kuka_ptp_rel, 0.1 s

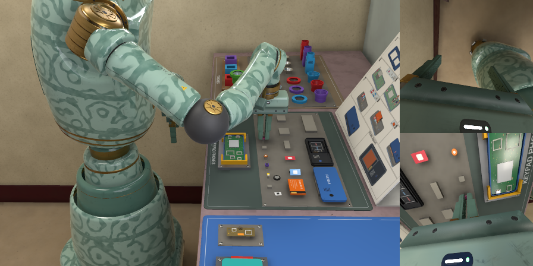R joints 68 32 -70 104 107 -122 18, 468 -136 824, -1 -1 -100, -100 1 1, 6. L joints -31 12 4 112 37 -85 26, 169 309 570, -1 -1 -100, 1 -100 1, 110. Torso joints 267. Base. Camera 366 -1147 1433, -6 86 -51, 100 5 -4

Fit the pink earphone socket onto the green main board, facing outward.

R: PTP_REL {A1 0.47, A2 0.06, A3 -0.18, A4 0.37, A5 0.61, A6 -0.25, A7 0.57}
R: GRIP(6.0)
